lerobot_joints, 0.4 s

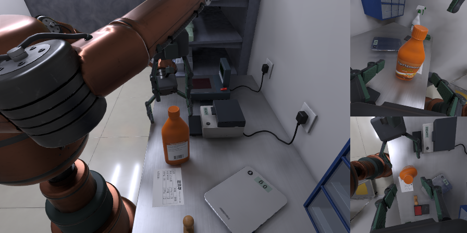R joints 95 39 -67 81 -82 100 143, 534 -18 313, 0 0 -100, 99 16 0, 79. L joints 35 55 -43 102 -74 44 -52, 520 47 155, 19 -83 -52, -98 -22 0, 138. Torso joints 514. Camera 569 -539 640, -5 78 -63, 100 2 -5
{"right_j1.pos": 94.6, "right_j2.pos": 38.7, "right_j3.pos": -66.9, "right_j4.pos": 80.6, "right_j5.pos": -82.1, "right_j6.pos": 99.7, "right_j7.pos": 143.3, "right_grip.pos": 58, "left_j1.pos": 35.3, "left_j2.pos": 55.0, "left_j3.pos": -43.2, "left_j4.pos": 102.2, "left_j5.pos": -74.5, "left_j6.pos": 44.3, "left_j7.pos": -52.3, "left_grip.pos": 100, "t1.pos": 514.3}

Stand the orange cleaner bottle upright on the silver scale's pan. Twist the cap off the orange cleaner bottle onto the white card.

{"right_j1.pos": 93.2, "right_j2.pos": 38.6, "right_j3.pos": -67.3, "right_j4.pos": 81.4, "right_j5.pos": -82.9, "right_j6.pos": 98.3, "right_j7.pos": 143.5, "right_grip.pos": 42, "left_j1.pos": 38.0, "left_j2.pos": 48.3, "left_j3.pos": -47.5, "left_j4.pos": 97.6, "left_j5.pos": -79.3, "left_j6.pos": 41.8, "left_j7.pos": -50.6, "left_grip.pos": 91, "t1.pos": 514.3}
